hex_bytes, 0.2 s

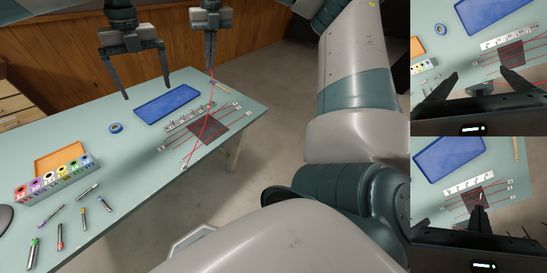R 18 234 563, 0 100 0, 98 0 20, 3. L -192 250 420, 0 100 0, 87 0 49, 128. Camera 527, 0 76 65, 100 0 0

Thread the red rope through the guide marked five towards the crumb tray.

8828388B08147F2639FF8800800800800800800000
